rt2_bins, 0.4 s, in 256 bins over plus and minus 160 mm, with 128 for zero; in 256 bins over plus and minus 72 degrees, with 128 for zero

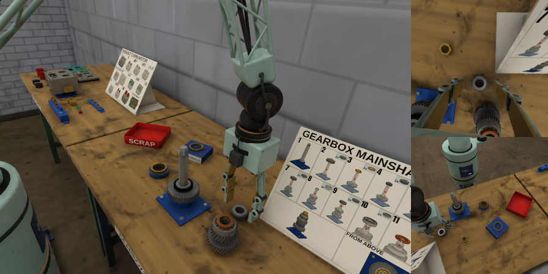R 620 -315 45, 0 0 -100, 0 -100 0, 85. Camera 169 -640 578, 58 65 -50, 76 -64 5

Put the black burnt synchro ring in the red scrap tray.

0 128 129 196 128 128 128 131
